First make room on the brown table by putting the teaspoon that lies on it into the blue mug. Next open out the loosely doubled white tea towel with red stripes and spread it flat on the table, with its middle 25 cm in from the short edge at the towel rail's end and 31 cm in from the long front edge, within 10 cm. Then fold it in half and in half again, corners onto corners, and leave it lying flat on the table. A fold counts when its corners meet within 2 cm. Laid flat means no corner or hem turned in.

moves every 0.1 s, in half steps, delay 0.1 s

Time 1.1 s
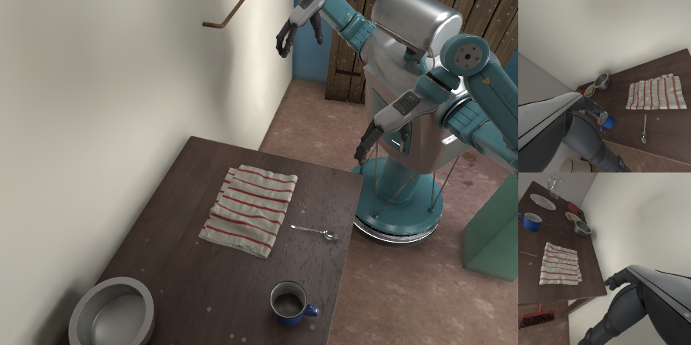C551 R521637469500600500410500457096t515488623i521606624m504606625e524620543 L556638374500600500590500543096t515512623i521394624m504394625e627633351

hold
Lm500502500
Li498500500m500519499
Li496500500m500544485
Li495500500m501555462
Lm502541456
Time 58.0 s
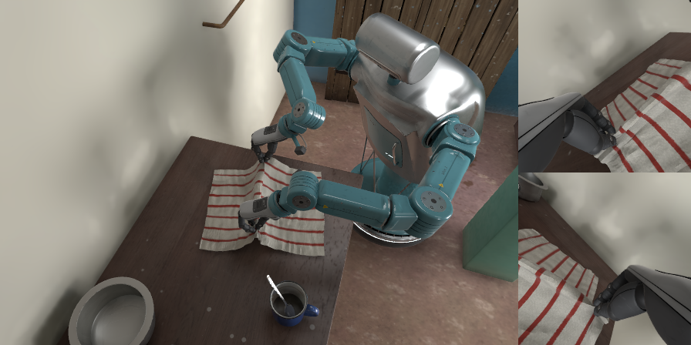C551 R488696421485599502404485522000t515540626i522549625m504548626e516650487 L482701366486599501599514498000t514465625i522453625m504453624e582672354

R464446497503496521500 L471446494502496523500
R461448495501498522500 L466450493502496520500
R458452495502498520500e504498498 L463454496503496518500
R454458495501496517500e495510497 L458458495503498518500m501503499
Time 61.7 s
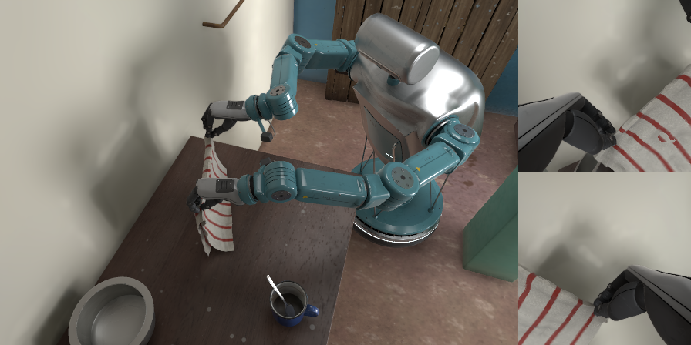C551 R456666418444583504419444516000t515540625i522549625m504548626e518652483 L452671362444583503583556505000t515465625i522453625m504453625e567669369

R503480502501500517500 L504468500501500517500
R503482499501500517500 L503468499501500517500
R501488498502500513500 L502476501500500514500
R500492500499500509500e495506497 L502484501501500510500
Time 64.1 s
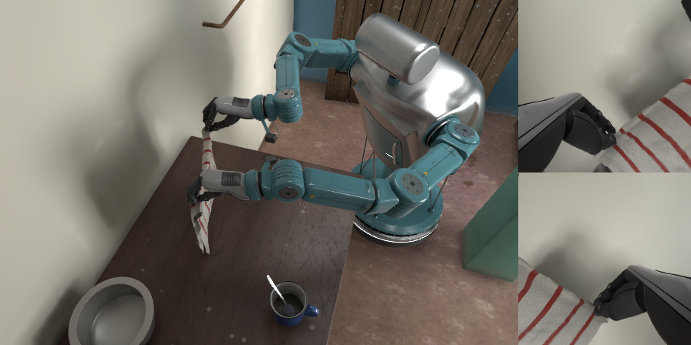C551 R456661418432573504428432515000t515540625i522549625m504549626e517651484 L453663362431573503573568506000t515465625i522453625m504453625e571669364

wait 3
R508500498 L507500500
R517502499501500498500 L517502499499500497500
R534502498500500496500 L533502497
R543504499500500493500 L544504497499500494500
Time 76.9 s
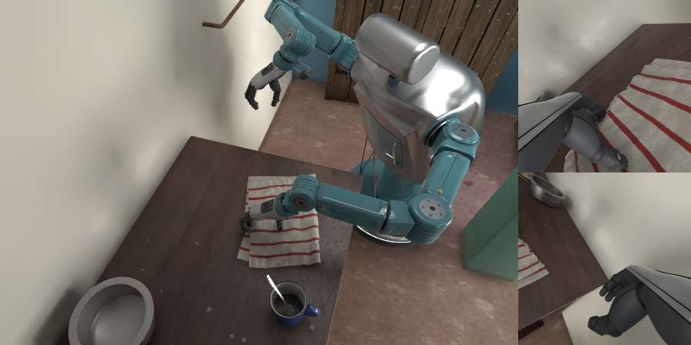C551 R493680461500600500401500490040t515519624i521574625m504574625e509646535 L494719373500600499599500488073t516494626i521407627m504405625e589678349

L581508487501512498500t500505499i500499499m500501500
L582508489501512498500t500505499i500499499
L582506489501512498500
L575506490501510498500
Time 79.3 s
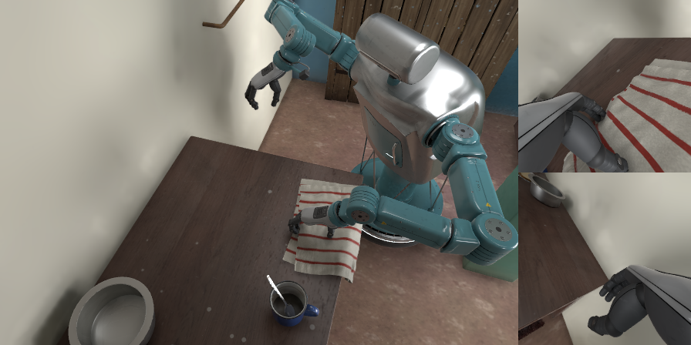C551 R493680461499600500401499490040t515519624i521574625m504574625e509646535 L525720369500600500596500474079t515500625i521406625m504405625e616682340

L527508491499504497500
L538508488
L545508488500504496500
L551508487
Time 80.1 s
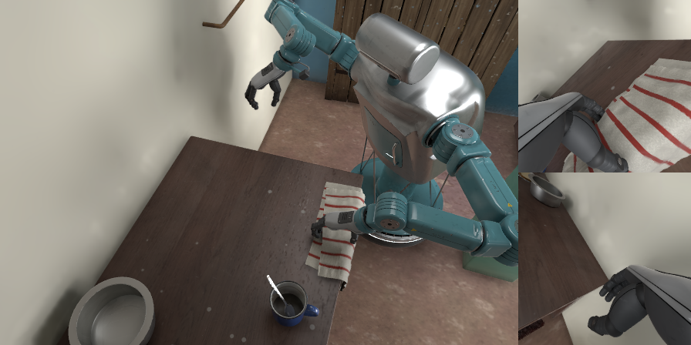C551 R493680461500600500401499490040t515519624i521574625m504574625e509646535 L541720365500600500595500470080t515501624i521406625m504405625e631683340

L537506490t500504500i500495500m500497501
L528508494m500496501
L518508497i500497500
hold
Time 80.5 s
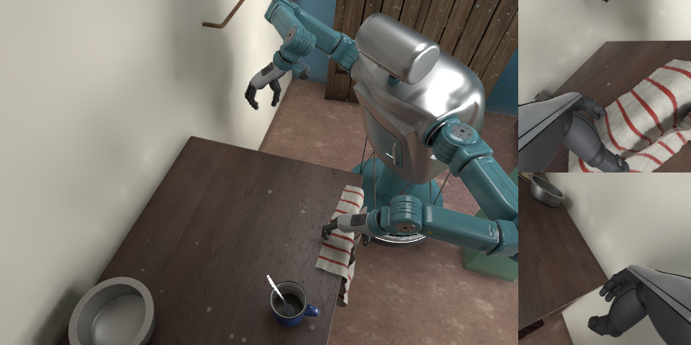C551 R493680461500600500401499490040t515519624i521574625m504574625e509646535 L548720363499600500595501470089t514504624i521401625m504398625e639683341

hold
Lm501504501
Lm501505501
Lm501506501
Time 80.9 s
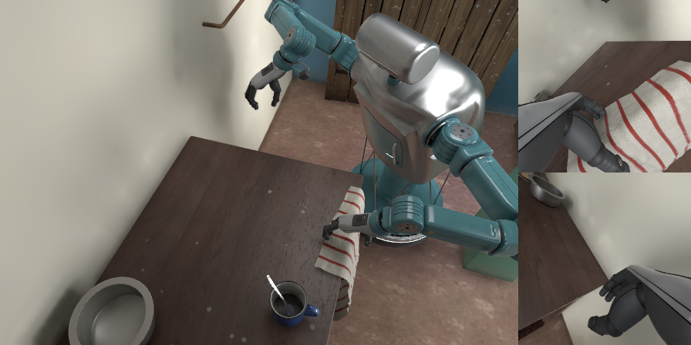C551 R493680461499600500401499490040t515519624i521574625m504574625e509646535 L548720363499600500595501470090t515505624i521401625m504398625e640683341

hold
Lm500507501
L503508499
Lm500507500
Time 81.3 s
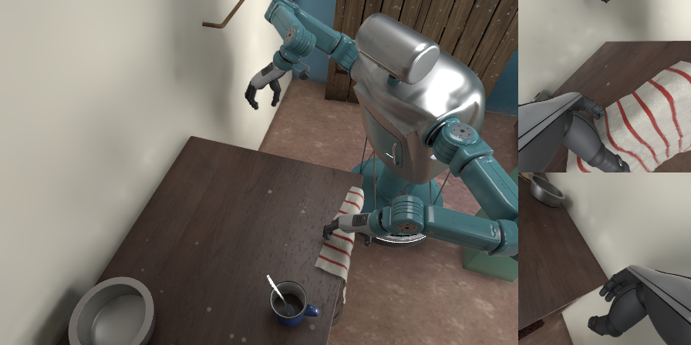C551 R493680461499600500401499490040t515519624i521574625m504574625e509646535 L548720363499600500595501470089t515505624i521402625m504400625e640683341

hold
hold
L500508500m500505501
L497508501m500504501
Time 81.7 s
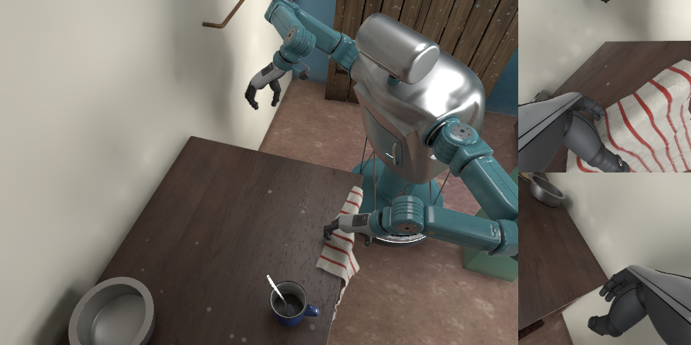C551 R493680461499600500401499490040t515519624i521574625m504574625e509646535 L548720363499600500595501470088t515505624i521402625m504403624e640683341

L490508505499500494500
L480508509m500502501
L467510515
L457510520m500495502
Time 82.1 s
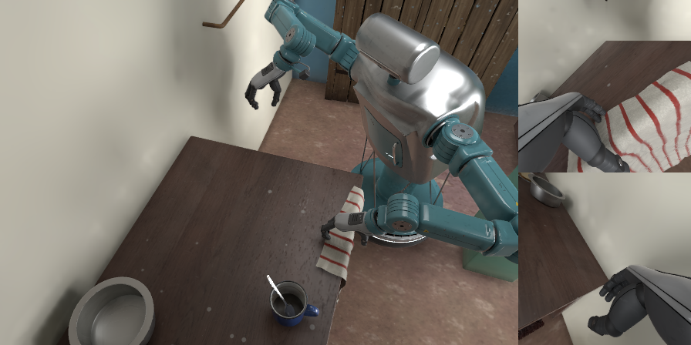C551 R493680461499600500401499490040t515519624i521574625m504574625e509646535 L545720364500600500595500470084t515505624i521402625m504409625e637683340

L450510523m500493502
L448510524m500491502
L445512525500500496500m500490501
L444512526m500489500
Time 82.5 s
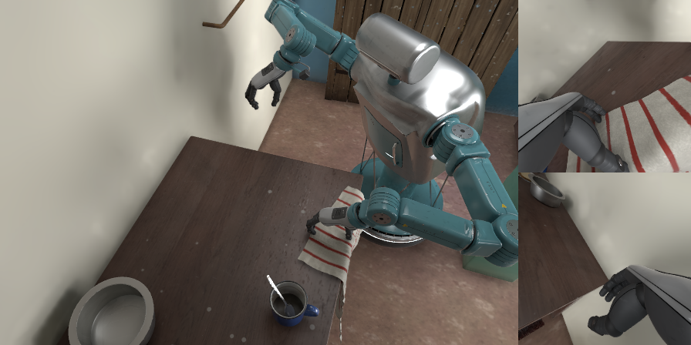C551 R493680461499600500401499490040t515519624i521574625m504574625e509646535 L535719368500600500595500470085t515505624i521402625m504408626e627683339

L445512525m500489500
L448512524m500490500
L453512523
L460510520
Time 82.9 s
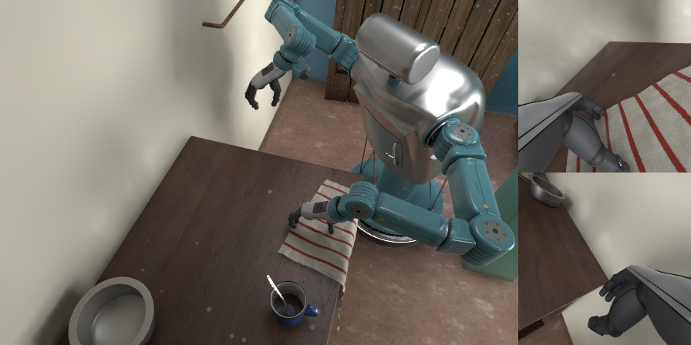C551 R493680461499600500401499490040t515519624i521574625m504574625e509646535 L524719373500600500595500470089t515505624i521402625m504399625e614683340

L470510514
L480510509m500498500
L490510505
Lm500499500
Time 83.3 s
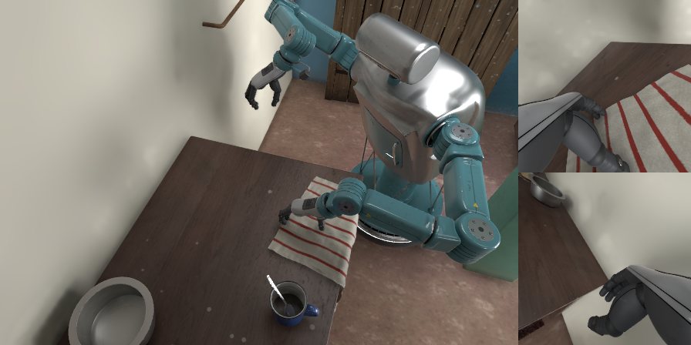C551 R493680461499600500401499490040t515519624i521574625m504574625e509646535 L518720376500600500595500470090t515505624i521402625m504398625e607683341

Lm500500501
hold
Lm501501501
hold
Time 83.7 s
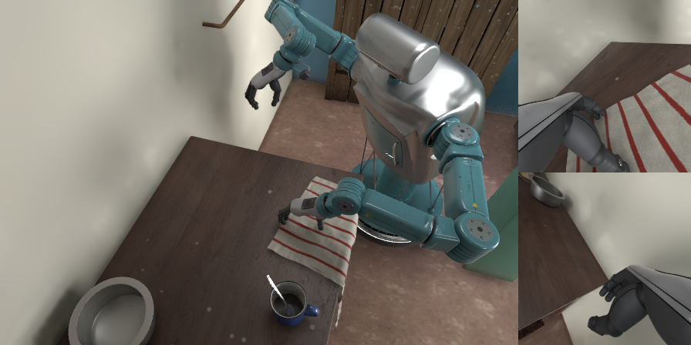C551 R493680461499600500401499490040t515519624i521574625m504574625e509646535 L518719376500600500595500470089t515505624i521402625m504399625e606683342

hold
Lm500502501
L499510502
L495510504
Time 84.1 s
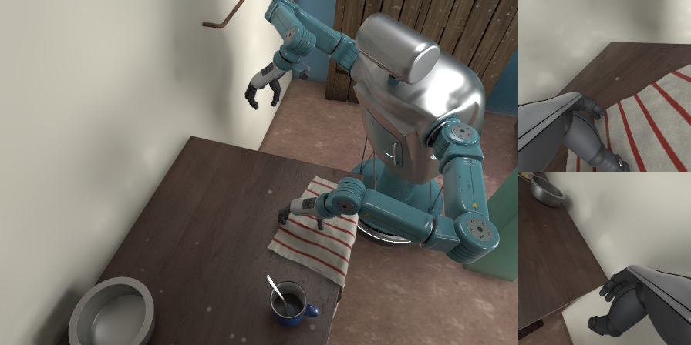C551 R493680461499600500401499490040t515519624i521574625m504574625e509646535 L518719376500600500596500470089t515505624i521402625m504399625e606683342

L484510507500498496500m500502500
L472510511500496496500
L456510518499494497500
L444510522499494497500
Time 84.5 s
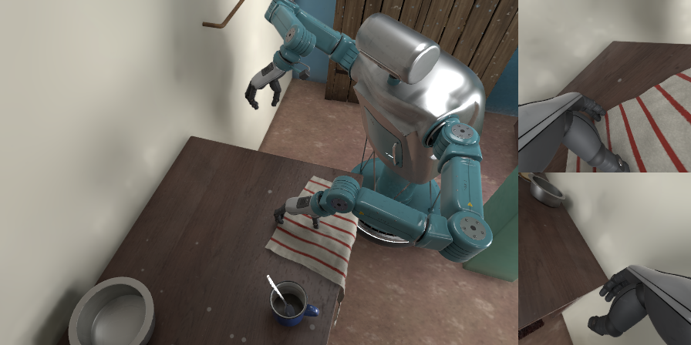C551 R493680461499600500401499490040t515519624i521574625m504574625e509646535 L512720378500600500596500473086t515505624i521402625m504405625e601683343

L436510524499494497500m500496501
L433510524499492497500
L432510526499490497500m500495501
L431512528499492497500m500495501
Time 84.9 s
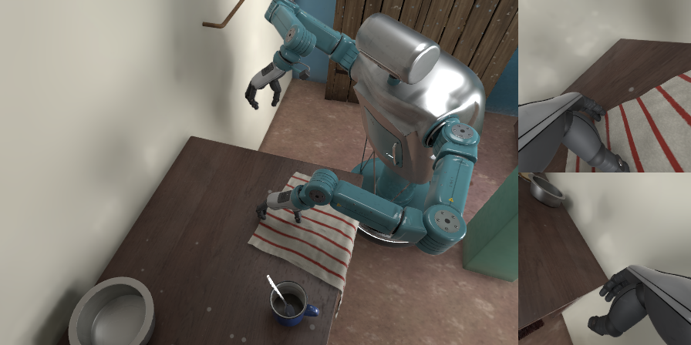C551 R493680461499600500401499490040t515519624i521574625m504574625e509646535 L500719382500600500597500478087t515505624i521402625m504404625e591683347

L429512527499492497500m500495500
L430512525499492497500m500495500
L432512526499492497500m500495500
L431512528499492497500
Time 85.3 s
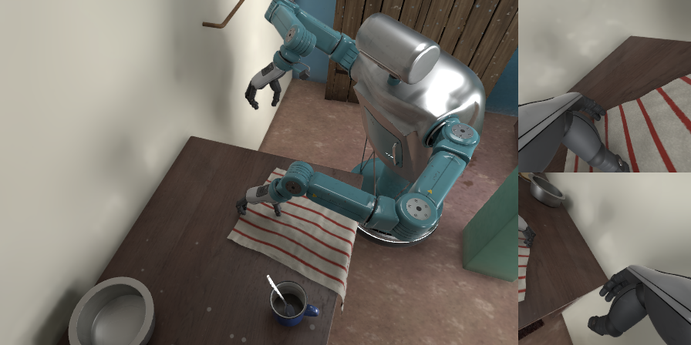C551 R493680461499600500401499490040t515519624i521574625m504574625e509646535 L486720388500600500599500484088t515505624i521402625m504402625e578682356

L429512527499490497500m500496501
L430512525499490497500
L432512526499492497500
L434512527499492497500
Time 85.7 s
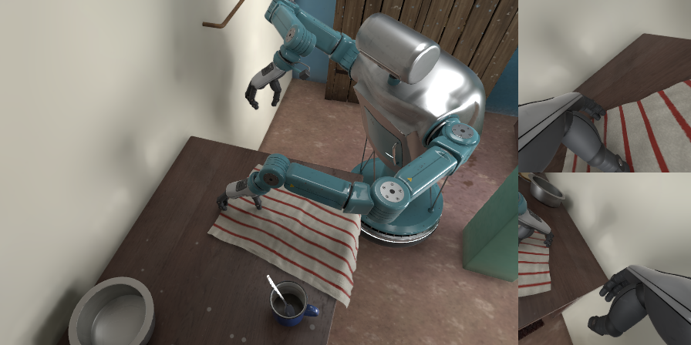C551 R493680461499600500401499490040t515519624i521574625m504574625e509646535 L472720393500600500600500490088t515505624i521402625m504401625e566682368

L440512524499492497500
L451512519499494497500
L466510514
L478510510500498496500
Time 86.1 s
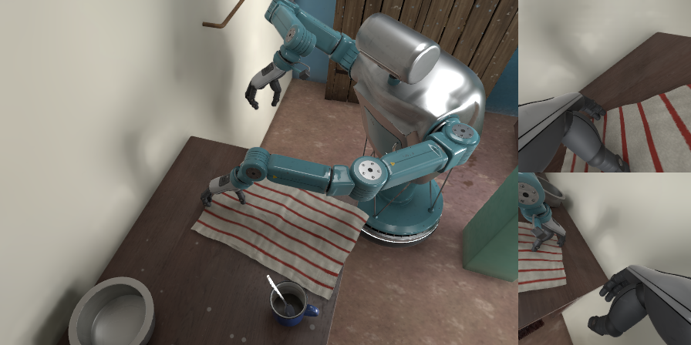C551 R493680461499600500401499490040t515519624i521574625m504574625e509646535 L460720397500600500600500495088t515505624i521402625m504401625e556680384

L490510505m501498500
hold
hold
L501504503
L501494503m500499501
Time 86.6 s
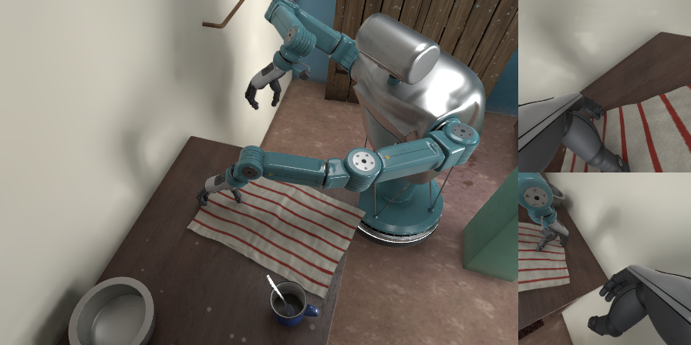C551 R493680461499600500401499490040t515519624i521574625m504574625e509646535 L458720398500600500600500496089t515505624i521402625m504400625e553680391

L502478501
L505464496m500501500
R499500497 L513458480500500500500m500502500
R497506493 L523462460t501498500i500503500m500501499
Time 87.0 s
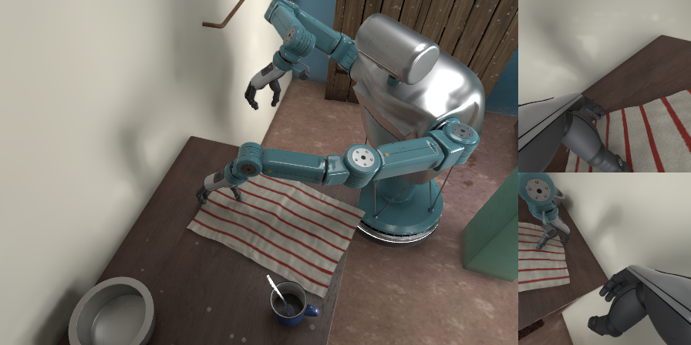C551 R493680461499600500401499490040t515519624i521574625m504574625e509646535 L458715398501600500600499496089t515505624i521402625m504399626e553677392

R493516481501502498500 L535466437t501492500i500508500m500506500
R487526468500502496500 L542472425t500489500i500512500m500511500
R477538453500504496500 L542482425t500489500i500512500m500512500
R472550443500504496500 L536490435500502500500t500489500i500512500m500512500e534496446
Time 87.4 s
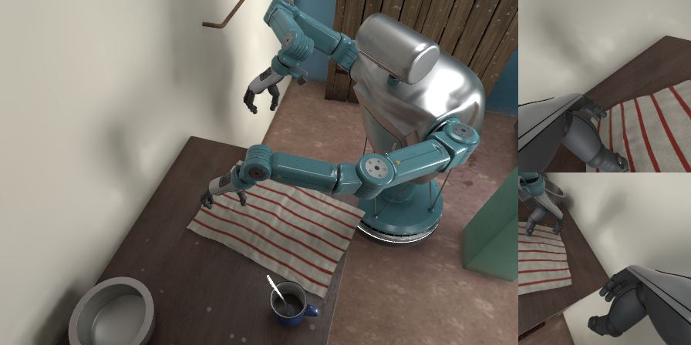C551 R491683457501600500400501491040t515519624i521574625m504574625e508647531 L465708386501600500600499496075t515498625i521410625m505406626e558675380

R471552437500504496500 L528498447t500489500i500512500m500512500
R471552437499504494500 L524502458500504500500t500490500i500505500m500512500
R471552437500506493500 L521508466t500497500i500505500m500505500
R471552437500506493500 L519508465502504501500t500498500m500504500
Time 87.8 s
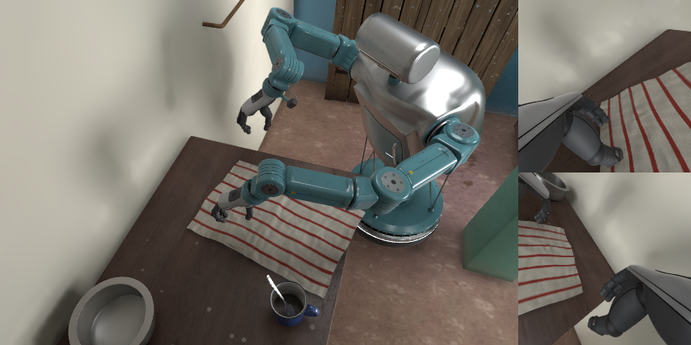C551 R485693444505600500400505494040t515519624i521574625m504574625e505651519 L471707374500600500600500494047t515485625i521423625m505421626e565675370

R472552438500504496500 L519506465t500501500i500501500m500501500
R475552445499504497500 L519506465500504500500t500496499i500503499m500503499
R480552460499504497500 L518506467500504500500t500498500i500501500m500501500
R486550473 L518506467t500497500i500502500m500501500
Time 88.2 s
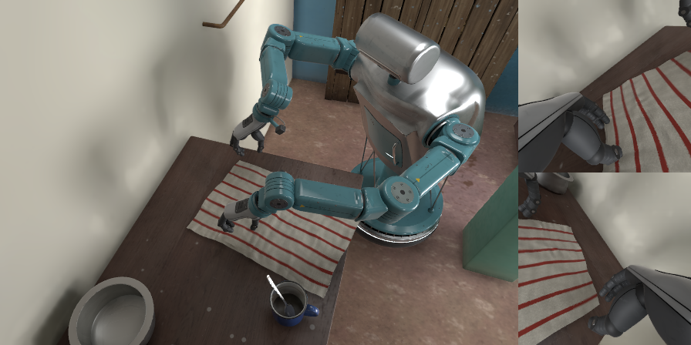C551 R480704431510600501400510498040t515519624i521574625m504574625e505657505 L475708367500600500600500492043t515483625i521426625m505425625e569677365

R492548486 L517506473499502502500t500493499i500504500m500503500
R499544494 L513504480t500499500i500499500m499500500
R502534501 L507502485500502500500t500501500
R500522500 L503502495m500499500
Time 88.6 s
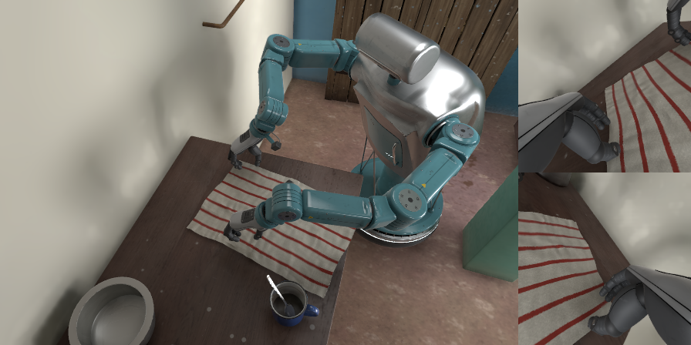C551 R478716427510599501401510499040t515519624i521574625m504574625e504664501 L479709360499600500599501490036t515478624i521428625m504427625e572679361

hold
hold
hold
R500502500
R500506500
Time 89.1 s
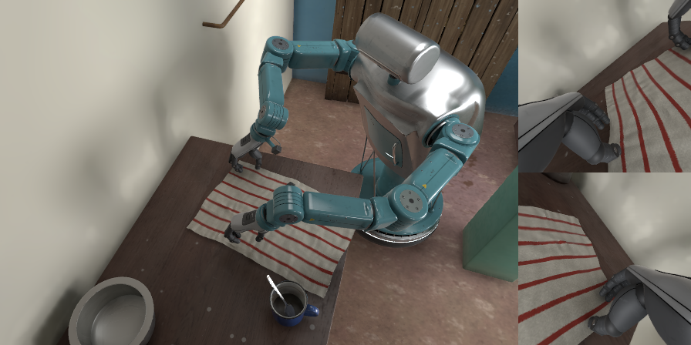C551 R478717427510599500401510499040t515519624i521574625m504574625e504664501 L479709360499600500599501489039t515480624i521426625m504426625e573679360

R500510500
R500512500
R500512500
R500500500
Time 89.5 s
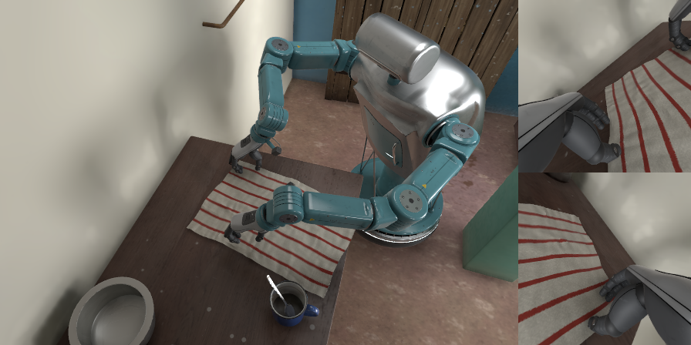C551 R478719427510599500401510499040t515519624i521574625m504574625e503665501 L479709360499600500599501489040t515480624i521426625m504426625e573679361

hold
Ri500500501
hold
hold
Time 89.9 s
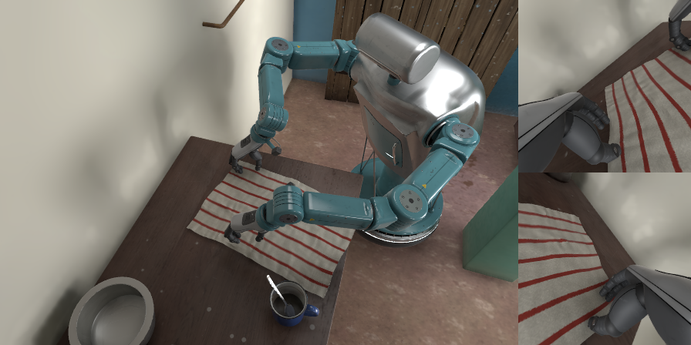C551 R478719428510599500401510499040t515519624i521574625m504574625e503665501 L479709360499600500599501489040t515480624i521426625m504426625e573679361

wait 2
R502502501i500501500
R502504501
R500504500
R497504501
R493506500501498498500
R486506500501496498500
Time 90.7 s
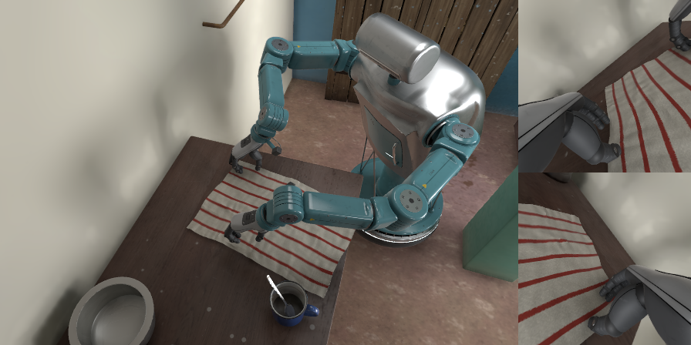C551 R478719428510600500400510499040t515519624i521574626m504574625e503665501 L479709360499600500599501489040t515480624i521426625m504426625e573679361

R474506500500492500500i501502500
R464506501500490500500
R456506503499488497500i501503500
R453506504499486497500i500504500
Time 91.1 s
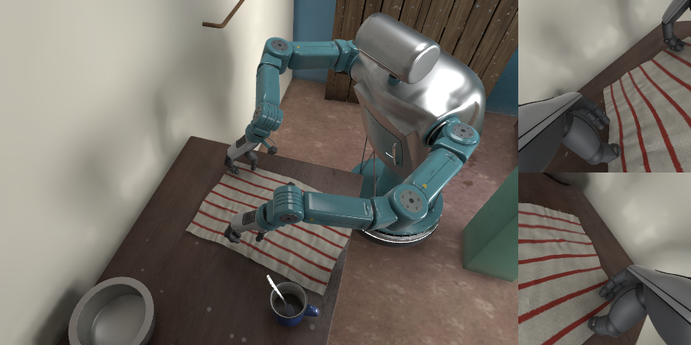C551 R473719427510600501401510494039t515519624i521572625m504573625e503666502 L479709360499600500599501489040t515480624i521426625m504426625e573679361

R451506503500486500500
R450506502500486500500m500502501
R450506502500486500500i500504501
R448508503500484500500
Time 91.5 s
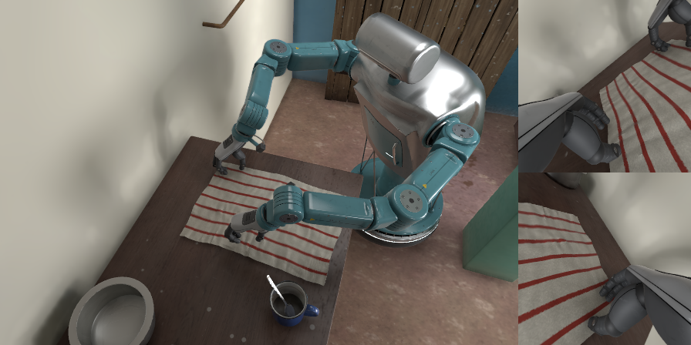C551 R464719428511599501402511484039t515519624i521573625m504573625e502668502 L479709360499600500599501489040t515480624i521426625m504426625e573679361

R454508502500486500500m500502501
R461508502501490498500m500503501
R470508503501492498500i500504501
R479508503500494500500
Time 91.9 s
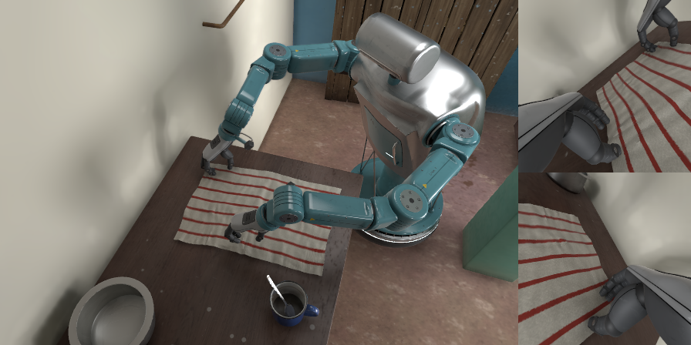C551 R454719428511599502404511474040t515519624i521574625m504574625e502671500 L479709360499600500599501489040t515480624i521426625m504426625e573679361

R489508503
R494508501
hold
hold
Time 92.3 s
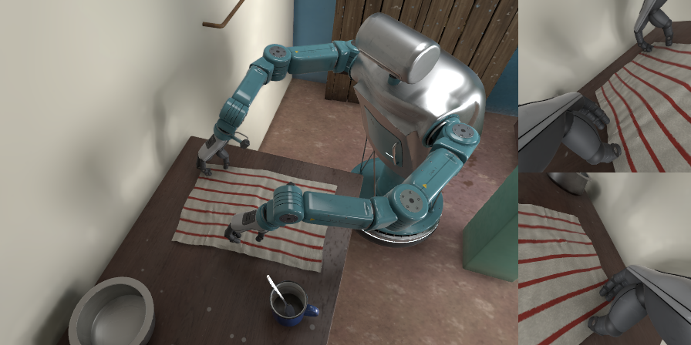C551 R452719428510599502405510472040t515519624i521575626m504575625e502671500 L479709360499600500599501489040t515480624i521426625m504426625e573679361

R499500502
R499492502
R500476500
R506462499500502500500i500498500m500499500
R519460495502510501500i500497499m500498499
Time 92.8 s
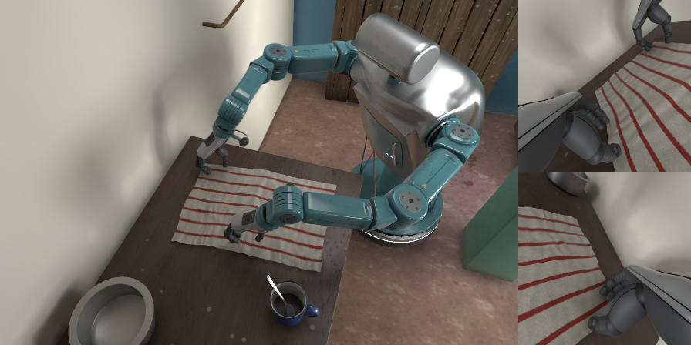C551 R452714428510599502405510472042t515519624i521577626m504576626e503669500 L479709360499600500599501489040t515480624i521426625m504426625e573679361

R536466492502518504500
R556476485501526506500
R572482483501532506500
R578488480501536506500
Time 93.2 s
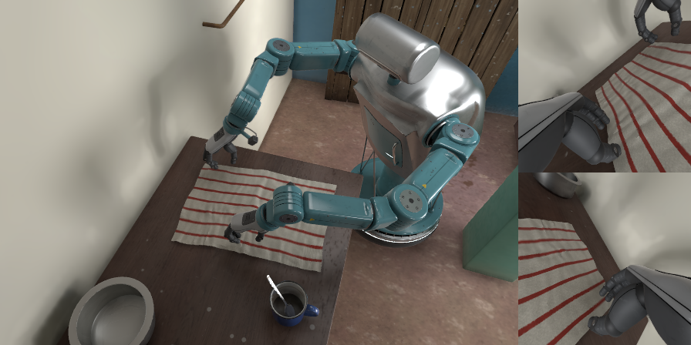C551 R461709426508600502401508486040t515519624i521574625m504574625e504665499 L479709360499600500599501489040t515480624i521426625m504426625e573679361

R580494481500538507500
R580502481500538507500
R580508481503538507500
R577510482503536507500
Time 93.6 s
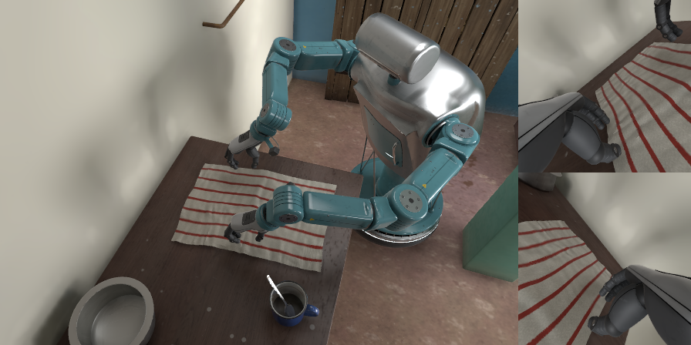C551 R478708422502600501401502514040t515519624i521574625m504574625e508660493 L479709360499600500599501489040t515480624i521426625m504426625e573679361

R572510483501534506500
R554510489500526504500e516518463
R536508492501516503500
R517504496500508500500
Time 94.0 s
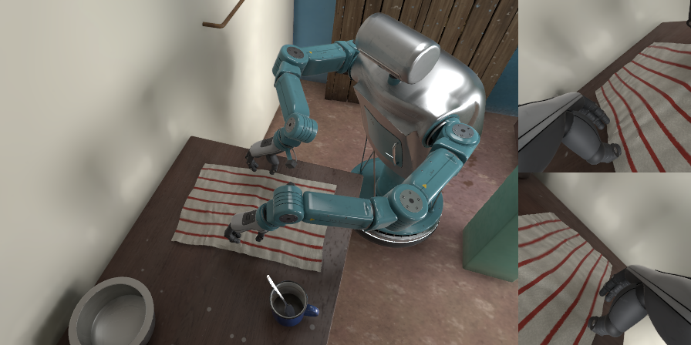C551 R491710419498600501406498535040t515519624i521574625m504574625e513661483 L479709360499600500599501489040t515480624i521426625m504426625e573679361

hold
hold
hold
R498504499t500497500i500503500m500503500 L498504503500502500500t500503500i500497500m500497500
R497506501t500492500i500508500m500508500 L496508510500504500500t500508500i500492500m500492500
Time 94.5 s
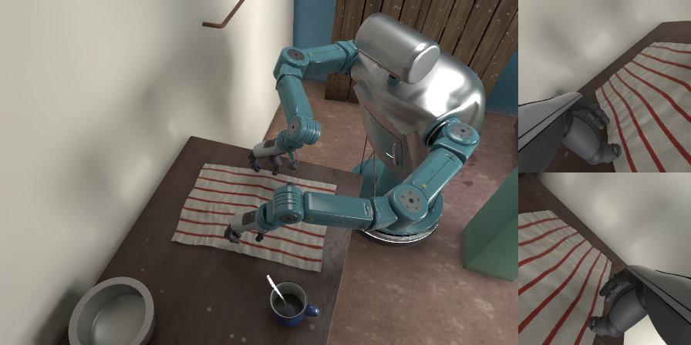C551 R492710419498600501407498537040t515519624i521574625m504574625e514662482 L479709360499600500599501489040t515480624i521426625m504426625e572679361

R497510501 L495512516500506500500t500508500
R497512501 L495514520500508500500
R497514501500502500500 L492514524500510500500
R497514501 L492516524501510503500
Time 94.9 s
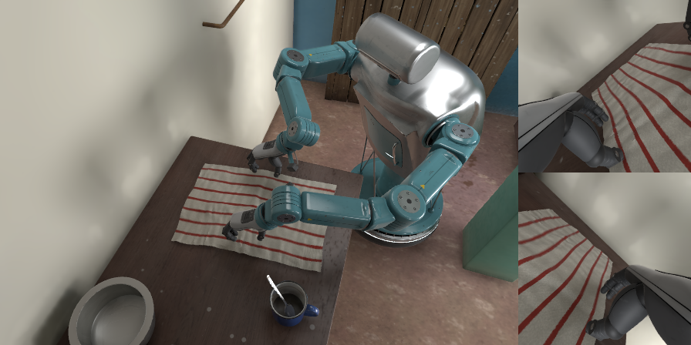C551 R492712419498600501407498537055t515512624i521582625m504582625e514663482 L478712363499600500599501485054t515488624i521418625m504418625e572680361

R498518499 L494520517501508503500
R498522499 L497524512500506500500
R500524500 L497526508
R500522500 L499524502
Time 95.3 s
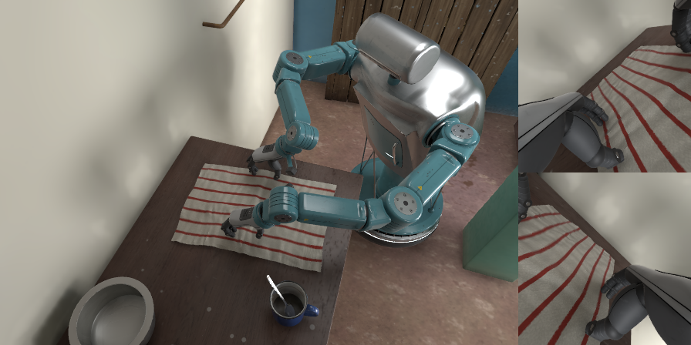C551 R491716419499600501407498538056t515512624i521582625m504582625e513665481 L477716367498600500598502479056t515488624i521418625m504418625e571683362

R500516500 L501518498
R500510500 L500510500
R500504500
hold
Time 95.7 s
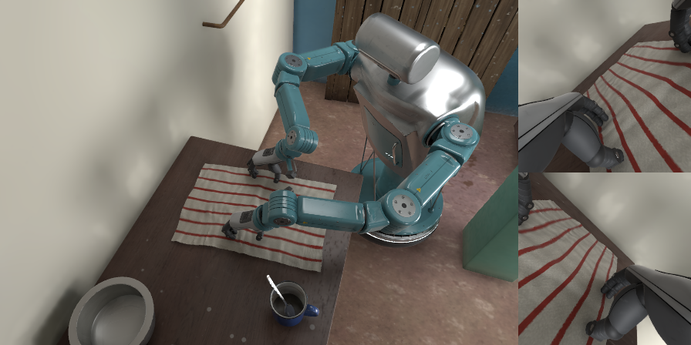C551 R491719419498600501407498538056t515511624i521582625m504582625e513667481 L477719367498600500598502479056t515489624i521418625m504418625e571685362

hold
R500504500 L500502500
L500504500
R500504500500500500500 L500506500
R500506500
hold
L498508499t501500500
Rt500507500i500494500m500495500
